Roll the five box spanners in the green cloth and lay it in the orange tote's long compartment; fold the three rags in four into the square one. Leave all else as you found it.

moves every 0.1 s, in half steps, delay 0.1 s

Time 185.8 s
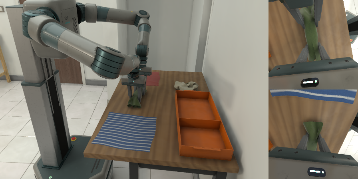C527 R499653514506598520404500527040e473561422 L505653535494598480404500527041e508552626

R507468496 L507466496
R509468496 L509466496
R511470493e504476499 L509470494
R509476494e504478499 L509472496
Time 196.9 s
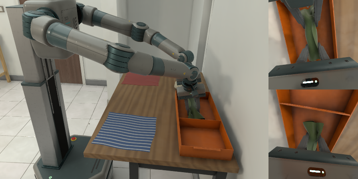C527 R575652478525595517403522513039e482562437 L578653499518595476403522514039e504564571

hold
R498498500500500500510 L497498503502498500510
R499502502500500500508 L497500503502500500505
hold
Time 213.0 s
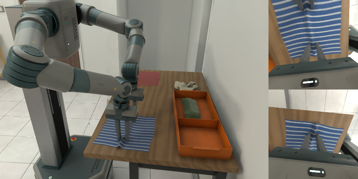C527 R485656430501600505402500520022e423550382 L492656467499600495402500520022e496557550

hold
hold
R497506503500500500496 L499504502500500500496
hold
R497504503
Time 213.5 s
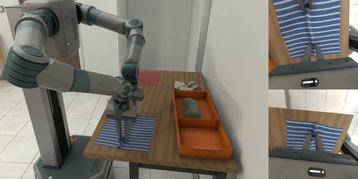C527 R485656430501600505402501520018e423550382 L492656467499600495402500520018e496557549

hold
R497504503500500502497 L498504500498500500496
hold
hold
hold
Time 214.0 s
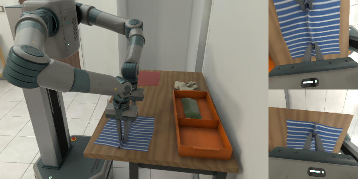C527 R485656430501600505402500520015e423550383 L492656467499600495402500520015e496557550

R498504500502500500493 L497504503500500502493
R498504500502500500493 L497504503500500502493
R496504501502500500495 L497504503500500500495
R496506501500500500500
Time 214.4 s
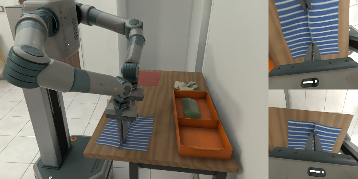C527 R485656430501600505402500519006e423550382 L492656467499600495402500520002e496557550

hold
R496504501
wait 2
R499496502 L500494502500498502500
R500486502 L502484501
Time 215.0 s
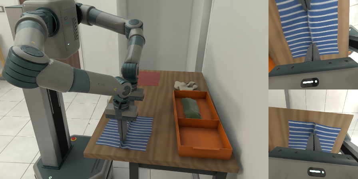C527 R485656430501600505402500519002e423550382 L492656467499600495402500520002e496557550

R504470501 L505468503
R510454500 L509452502
R515440501 L513440503
R519434502500498500500 L517434504500498498500
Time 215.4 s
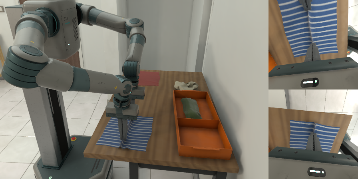C527 R486651430501600505402500520002e422548382 L493651467499600495402500519002e498553551

R527432502 L523432503
R533434500500496498500 L530434503500496498500
R539438501 L535438502500496498500
R543440500499496496500e522476507 L541440500499496496500
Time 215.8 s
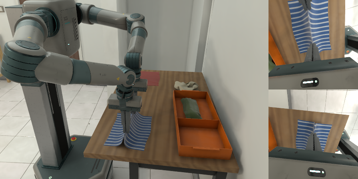C527 R491641430502600505402501518002e423544382 L497641467499600495402500518002e499547552

R547442499499498494500 L543442500499498494500
R549442499499496494500 L546444501499498494500
R551446500499496494500 L546446501499496494500
R553450500499496494500 L549450501499496494500
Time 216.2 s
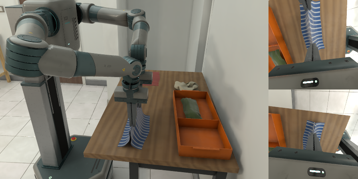C527 R498633430504600505401503516002e426541383 L504633467502600494401503517002e500542553

R557456499499498494500 L553454500500496492500
R559460498498498492500 L555460499500496492500
R559466498498498492500 L553466500500498492500
R553470500498498492500 L551470500498498492500
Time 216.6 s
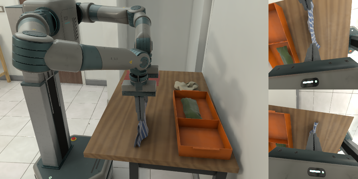C527 R507626429507600505401506515002e431539385 L513626466505600494401506514002e500538553

R545476500499498494500 L543476500
R535482500499498494500 L533482502499498494500
R521488501
L509494502
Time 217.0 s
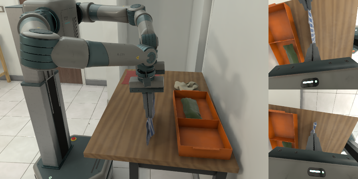C527 R514623429510599504401509514002e434538386 L520622466508599493401509513002e500537553

hold
hold
hold
hold
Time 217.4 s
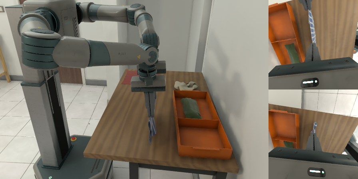C527 R515622429511599504401510514002e434538387 L521622466509599494401510513002e500537553

hold
hold
hold
hold
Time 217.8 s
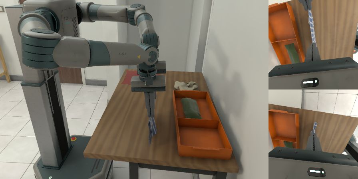C527 R515622429511599504401510514002e434538387 L521622466509599494401510513002e500537553

hold
hold
hold
hold
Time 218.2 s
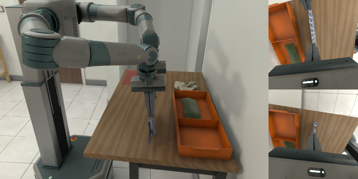C527 R515622429511599504401510514002e434538387 L521622466509599494401510513002e500537553

hold
hold
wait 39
R497498503500500498500 L493500504
R493500504e498494500 L489502507500500498500
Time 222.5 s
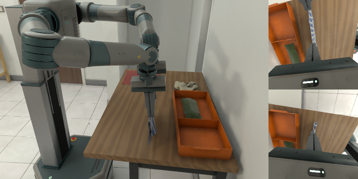C527 R515622429511599504401510514002e434538386 L521622466509599494401510513002e500537553

R484508504499500496500 L483510506499500496500
R479518505499500494500 L479518507499500494500
R470526505499500494500 L473526507499500494500
R466528506498500492500 L467528508498500492500
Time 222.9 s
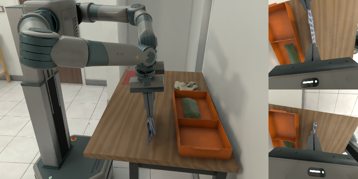C527 R513624429513599504402512513002e432538385 L518624466511599493402512513002e500537554

R461526507498500492500 L461528507498500492500
R457522508498500492500 L457524508500500492500
R455520509498500492500 L455520509500500492500
R452518507498500492500 L453518509500500492500
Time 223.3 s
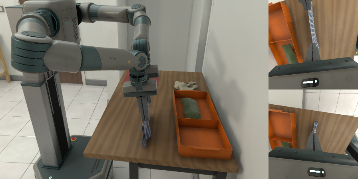C527 R508628430517599503402516514002e426541383 L513629467515599492402516513002e500538554

R454518507500500490500 L453518509498500490500
R457518508500500490500 L455518509498500490500
R457520508500500490500 L457520508500500490500
R459522508498500490500 L459522508500500490500
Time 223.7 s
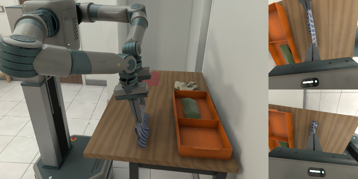C527 R501632431522598502403521513002e419543381 L506632468520598491403521513002e500537553

R461524507497500488500 L461524507500500490500
R463526507497500488500 L463524507499500488500
R463526507499500488500 L465526508499500488500
R465526506499500488500 L465528506497500488500
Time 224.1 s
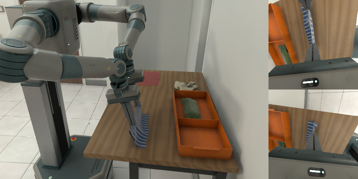C527 R495636432528596501405527513002e413545379 L500636469526596491405527513002e499538551

R465528506499500488500 L465528506497500488500
R465528506497500488500 L465528508497500488500e494544491
R465528506497500488500 L465528508499500488500e494558493
R466526506497500488500 L465528508499500488500e496572499
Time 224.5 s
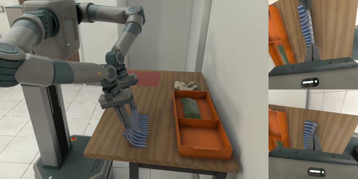C527 R490641432534594500407533513002e408547378 L495641469532594490406533513002e498542549

R466528506499500488500 L466528506499500488500e492560494
R465528506499500488500 L465528506499500488500e490558494
R465528506499500488500 L465528506499500486500e488562495
R465528506497500488500 L465528506499500486500e485576495
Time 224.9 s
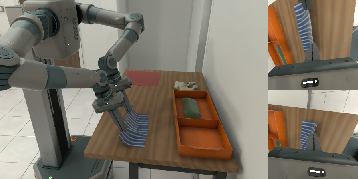C527 R485645433539592500409539513002e403549378 L490645470538592489409539513002e497552549

R465526506497500486500 L465528506499500486500e483578498
R466526506497500486500 L466526506499500488500e482564492
R466526506497500488500 L468524505497500488500
R468524505498500490500 L471522507497500488500
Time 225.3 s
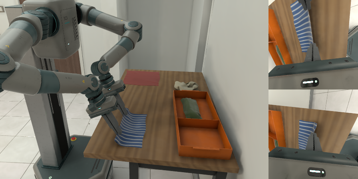C527 R480650434546589499412545512002e399551377 L484650471544589489412545512002e494562548

R474518504498500492500 L475518506498500490500e485528487
R481512505500500492500 L481514507e486530491
R486506503 L487508505e488526495
hold
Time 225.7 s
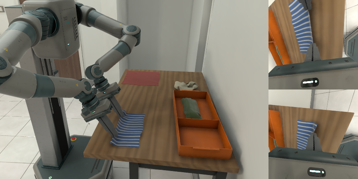C527 R476653434550587498414550512002e397552377 L481653471548587488414549512002e492566547

L497500503500500498500
hold
hold
hold
